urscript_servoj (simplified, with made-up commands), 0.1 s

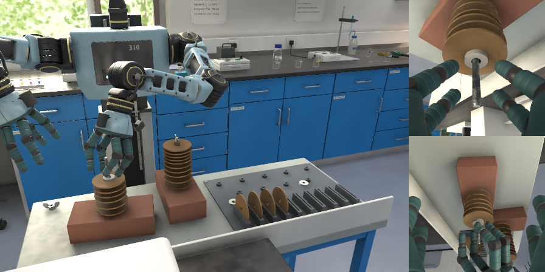R joints 119 56 -116 91 -57 73 38, 522 -232 224, 7 37 -93, -99 17 0, 112, tips 19 -66 131, 19 66 131, -19 66 131, -19 -66 131. L joints 70 4 -63 78 56 -83 -78, 548 -101 167, 30 -34 -89, 79 61 3, 36, tips 19 26 131, 19 -26 131, -19 -26 131, -19 26 131. Torso joints 678. Base. Camera 1255 -88 534, -87 28 -39, 31 95 0
right: servoj([2.0730, 0.9700, -2.0319, 1.5894, -0.9984, 1.2769, 0.6687])
right: rq_move(0)
right: set_thumb([0.019, -0.066, 0.131])
right: set_index([0.019, 0.066, 0.131])
right: set_middle([-0.019, 0.066, 0.131])
right: set_ring([-0.019, -0.066, 0.131])
left: servoj([1.2150, 0.0623, -1.0926, 1.3629, 0.9748, -1.4553, -1.3690])
left: rq_move(173)
left: set_thumb([0.019, 0.026, 0.131])
left: set_index([0.019, -0.026, 0.131])
left: set_middle([-0.019, -0.026, 0.131])
left: set_ring([-0.019, 0.026, 0.131])
set_torso([0.678])
set_base([0.000, 0.000, 0.0000])

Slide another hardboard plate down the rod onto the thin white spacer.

right: servoj([2.0738, 0.9699, -2.0321, 1.5909, -0.9995, 1.2765, 0.6701])
left: servoj([1.2159, 0.1462, -1.0579, 1.5136, 1.0039, -1.5337, -1.3181])
set_base([0.000, 0.000, 0.0001])
